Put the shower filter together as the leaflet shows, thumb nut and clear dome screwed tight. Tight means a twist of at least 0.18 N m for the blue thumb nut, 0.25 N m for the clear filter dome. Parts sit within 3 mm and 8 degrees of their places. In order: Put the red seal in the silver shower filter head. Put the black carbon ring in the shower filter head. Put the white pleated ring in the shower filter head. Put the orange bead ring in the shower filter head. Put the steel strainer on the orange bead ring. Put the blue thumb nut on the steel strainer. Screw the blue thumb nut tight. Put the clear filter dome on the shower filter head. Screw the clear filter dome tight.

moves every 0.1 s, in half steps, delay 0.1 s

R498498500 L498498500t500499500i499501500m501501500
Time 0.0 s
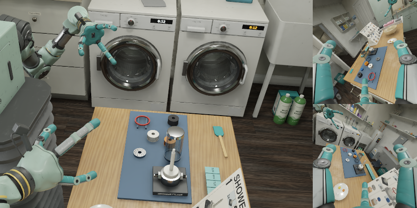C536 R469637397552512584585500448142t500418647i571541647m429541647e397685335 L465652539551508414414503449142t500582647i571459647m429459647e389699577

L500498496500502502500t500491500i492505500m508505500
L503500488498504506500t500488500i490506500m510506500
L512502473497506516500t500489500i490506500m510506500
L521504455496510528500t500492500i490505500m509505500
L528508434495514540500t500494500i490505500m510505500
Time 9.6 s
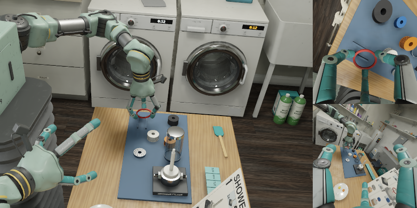C536 R469637397552512585585500448142t500418647i571541647m429541647e397685335 L505703516516599496587484453054t500535646i531483646m470483646e460645578

L536426371487500453500
L537430361487500459500
L539432359492500472500
L541432359495500490500
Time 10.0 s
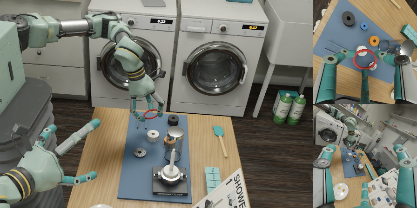C536 R469637397552512584585500448142t500418647i571541647m429541647e397685335 L513690495540591489579459455054t500535646i531483646m470483646e470644566

L543430359503500510500
L545432361506500526500
L543440365510500535500
L542454373511500541500
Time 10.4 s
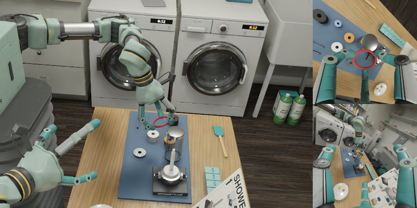C536 R469637397552512584585500448142t500418647i571541647m429541647e397685335 L521680472535593491582465454054t500535646i531483646m470483646e483635541

L535486386511500543500
L532522400511500543500
L525560422508500538500
L518590445508500528500
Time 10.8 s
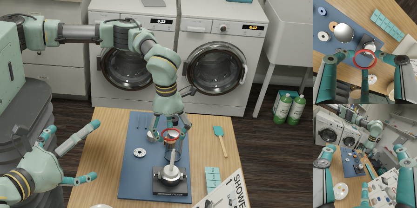C536 R469637396552512584585500448142t500418647i571541647m429541647e397685335 L527679453510599497587490453054t500535646i531483646m470483646e486629513

L510604469505500518500i492506497
L503608488
R496496504 L500588498
L498562502
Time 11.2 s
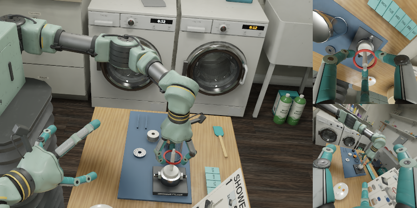C536 R469637396552512584585500448142t500418647i571541647m429541647e397685335 L528696447499600500588501452054t500535646i531483646m470483646e485638502

L498534502
L498516502
L498506502
hold
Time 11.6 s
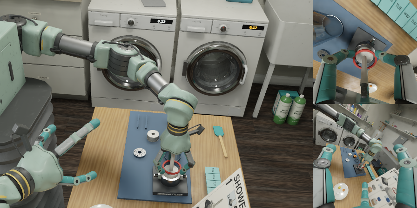C536 R469637397552512584585500448142t500418647i571541647m429541647e397685335 L529702447500600500588500452054t500535646i531483646m470483646e485641502

L496500502
hold
hold
hold
hold
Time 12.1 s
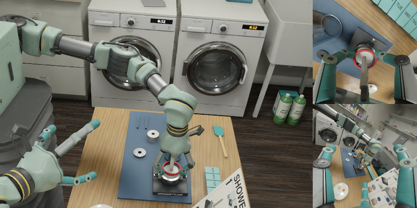C536 R469637396552512585585500448142t500418647i571541647m429541647e397685335 L529703447500600500588500452054t500535646i531483646m470483646e485642502

hold
L498498504
L496498504
hold
L496496504
hold
Li492505498m507505498
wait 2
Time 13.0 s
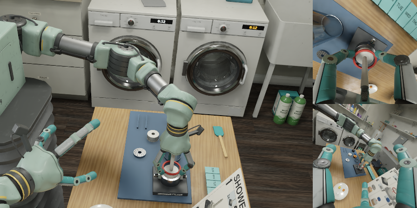C536 R469637396552512585585500448142t500418647i571541647m429541647e397685335 L528703447500600500588500452054t500535646i531483646m470483646e485642503

L496500504
L496502504
L496506504
L498508504
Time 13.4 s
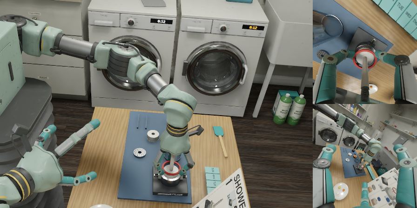C536 R469637396552512585585500448142t500418647i571541647m429541647e397685335 L528704447500600500588500452054t500535646i531483646m470483646e485642503

L498512504
L496512502
L496510502
Lt500495499i494504499m505503499
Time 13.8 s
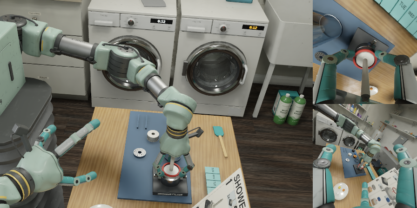C536 R469637396552512585585500448142t500418647i571541647m429541647e397685335 L528706447500600500588500452054t500535646i531483646m470483646e485643503

Lt500498500i498501500m502501500
Lt500501500i501500500m499500500
L498498502t500502500i502499500m498499500
Lt500503500i503498500m497498500
Lt500504500i503498500m497498500
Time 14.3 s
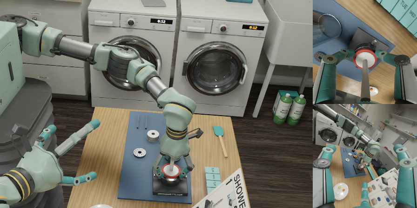C536 R469637396552512584585500448142t500418647i571541647m429541647e397685335 L528706447500600500588500452058t500537647i533482647m468482647e484644503

L496498502t500503500
Lm498498500
Lt500501500i501499500
hold
hold
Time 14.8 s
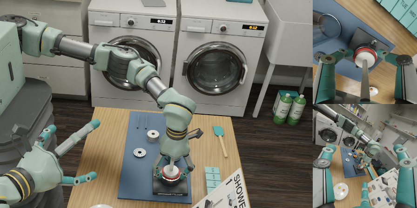C536 R469637396552512585585500448142t500418647i571541647m429541647e397685335 L528707447500600500588500452066t500541647i535480647m465480647e484644503

L498488504
L496476504498500498500t500496500i496502500m504502500
L496448502500500496500t500497499m504502499
L496424504499500492500t500494499i492504498m508505498e505464512
L497400510501500488500t500499500i499500500m501501500e505452520
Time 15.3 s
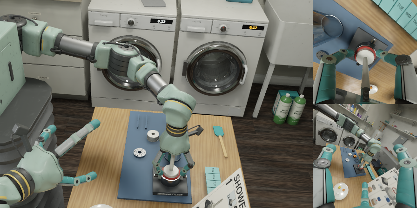C536 R469637396552512585585500448142t500418647i571541647m429541647e397685335 L528700447502600500588499452057t500537646i531482646m469482646e485640504

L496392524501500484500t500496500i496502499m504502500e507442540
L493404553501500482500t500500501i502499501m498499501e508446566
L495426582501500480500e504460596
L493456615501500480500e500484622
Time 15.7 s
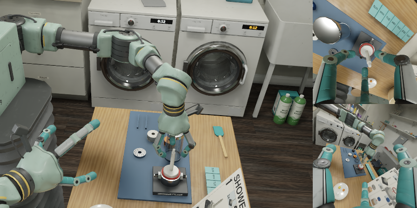C536 R469637396552512585585500448142t500418647i571541647m429541647e397685335 L528685454512599501587490452055t500536647i530482646m470483646e486632515

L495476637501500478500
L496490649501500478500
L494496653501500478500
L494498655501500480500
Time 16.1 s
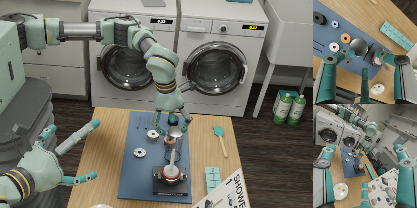C536 R469637397552512585585500448142t500418647i571541647m429541647e397685335 L528682477525597501585479452056t500536647i531482646m469482646e483631540

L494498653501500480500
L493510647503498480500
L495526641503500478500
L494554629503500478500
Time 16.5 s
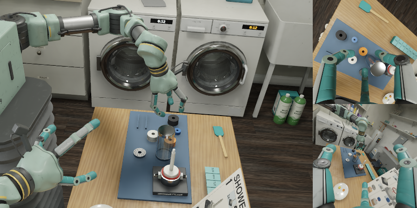C536 R469637397552512585585500448142t500418647i571541647m429541647e397685335 L527683501536593502582469452056t500536647i531482646m469482646e474634562

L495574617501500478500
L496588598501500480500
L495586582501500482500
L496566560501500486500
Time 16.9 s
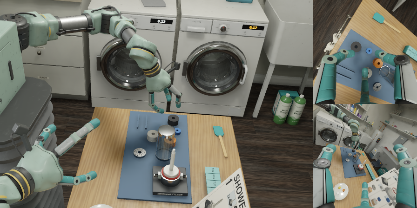C536 R469637397552512585585500448142t500418647i571541647m429541647e397685335 L527697519547588502578460452056t500536647i531482646m469482646e462643577

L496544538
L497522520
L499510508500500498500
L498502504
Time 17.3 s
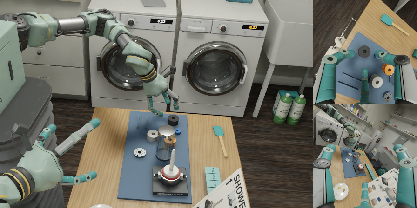C536 R469637397552512584585500448142t500418647i571541647m429541647e397685335 L527703524550586503576457452056t500536647i531482646m469482646e458646580

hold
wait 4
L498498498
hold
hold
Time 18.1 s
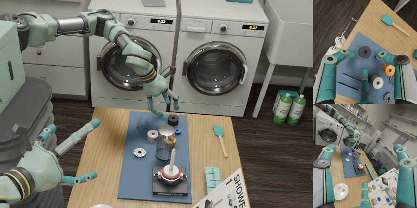C536 R469637397552512584585500448142t500418647i571541647m429541647e397685335 L527703524550586503576457452056t500536647i531482646m469482646e458647580

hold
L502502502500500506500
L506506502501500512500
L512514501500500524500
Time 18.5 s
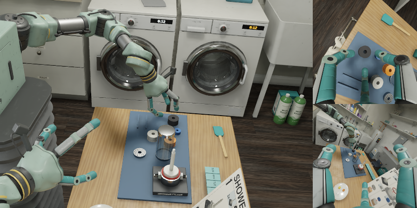C536 R469637397552512584585500448142t500418647i571541647m429541647e397685335 L527703524548588503577459452056t500536647i531482646m469482646e459646580

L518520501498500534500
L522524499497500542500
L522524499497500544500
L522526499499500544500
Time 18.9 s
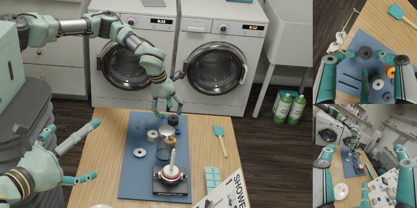C536 R469637397552512584585500448142t500418647i571541647m429541647e397685335 L530708524528596502585476452056t500536647i531482646m469482646e465646573

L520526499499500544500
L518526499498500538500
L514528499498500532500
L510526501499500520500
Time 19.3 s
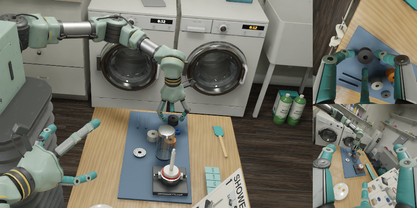C536 R469637397552512584585500448142t500418647i571541647m429541647e397685335 L533713523505600500588496452056t500536647i531482646m469482646e472645563

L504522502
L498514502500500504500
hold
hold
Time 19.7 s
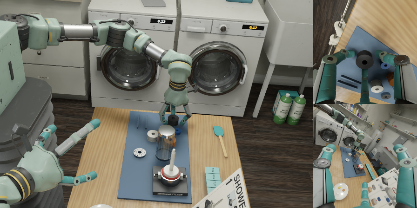C536 R469637397552512584585500448142t500418647i571541647m429541647e397685335 L534716523500600500588500452056t500536647i531482646m469482646e474646560

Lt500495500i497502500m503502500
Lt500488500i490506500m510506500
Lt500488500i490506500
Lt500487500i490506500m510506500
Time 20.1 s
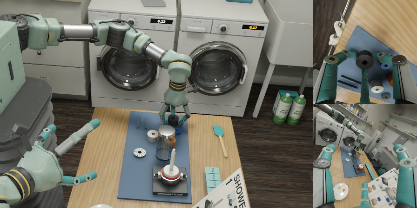C536 R469637397552512584585500448142t500418647i571541647m429541647e397685335 L534716523500600500588500452041t500527647i525486647m475486647e474646560

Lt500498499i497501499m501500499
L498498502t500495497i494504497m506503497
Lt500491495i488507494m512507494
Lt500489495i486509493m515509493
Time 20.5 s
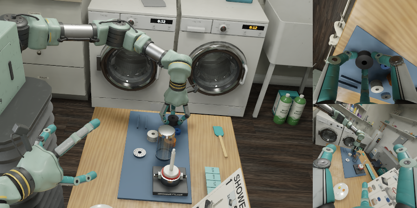C536 R469637397552512584585500448142t500418647i571541647m429541647e397685335 L534716523500600500588500452039t500526646i524486647m476486646e474647559

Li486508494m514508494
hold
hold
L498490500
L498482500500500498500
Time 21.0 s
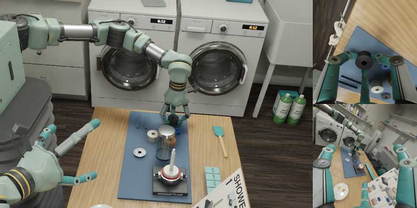C536 R469637397552512584585500448142t500418647i571541647m429541647e397685335 L534716523500600500588500452038t500525646i524486646m476486646e474646559

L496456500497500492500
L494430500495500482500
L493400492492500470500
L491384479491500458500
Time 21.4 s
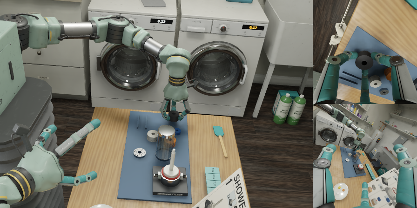C536 R469637397552512585585500448142t500418647i571541647m429541647e397685335 L534707523508600498588492452038t500525646i524486646m476486646e471642565

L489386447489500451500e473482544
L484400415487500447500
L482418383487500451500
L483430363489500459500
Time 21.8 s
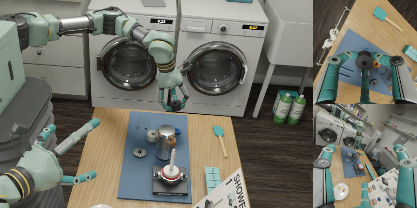C536 R468637397552512585585500448142t500418647i571541647m429541647e397685335 L533690511536593492581464454038t500525646i523486646m476486646e468640570

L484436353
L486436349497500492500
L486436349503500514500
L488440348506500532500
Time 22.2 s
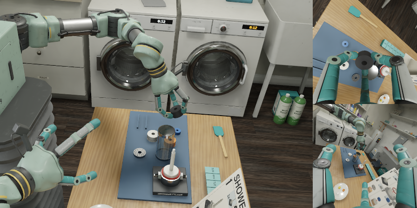C536 R469637397552512584585500448142t500418647i571541647m429541647e397685335 L532680486544589491578457455038t500525646i523486646m476486646e477636556

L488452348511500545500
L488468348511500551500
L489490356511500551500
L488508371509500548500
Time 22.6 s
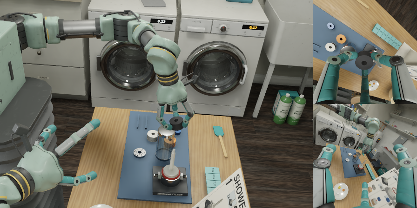C536 R469637396552512584585500448142t500418647i571541647m429541647e397685335 L530674461518598496586482453038t500525646i523486646m476486646e486625525

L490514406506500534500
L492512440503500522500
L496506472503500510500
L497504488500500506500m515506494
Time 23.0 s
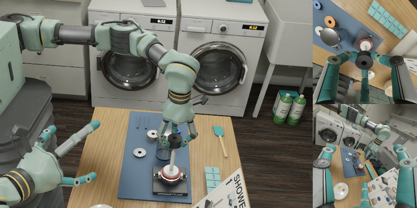C536 R469637396552512584585500448142t500418647i571541647m429541647e397685335 L529677448501600500588499453038t500525646i523486646m476486646e485624505

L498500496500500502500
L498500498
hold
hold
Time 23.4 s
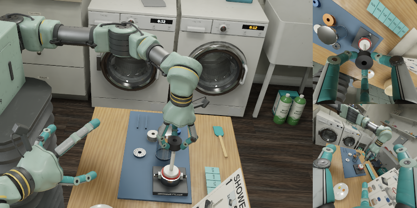C536 R469637397552512584585500448142t500418647i571541647m429541647e397685335 L529677447500600500588500453038t500525646i524486646m476486646e485624503

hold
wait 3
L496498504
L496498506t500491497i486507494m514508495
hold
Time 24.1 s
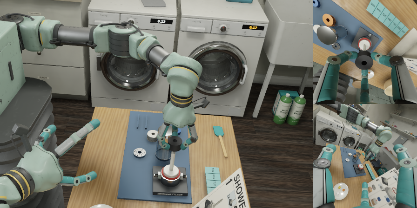C536 R469637396552512585585500448142t500418647i571541647m429541647e397685335 L529677447500600500588500453038t500525646i524486646m476486646e485624503

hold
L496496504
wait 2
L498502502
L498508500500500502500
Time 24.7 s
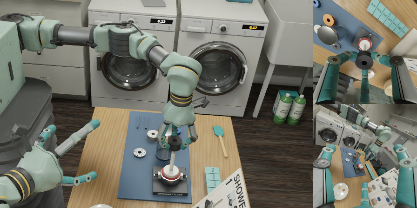C536 R469637396552512585585500448142t500418647i571541647m429541647e397685335 L529677447500600500588499453038t500525646i523486646m476486646e485624503

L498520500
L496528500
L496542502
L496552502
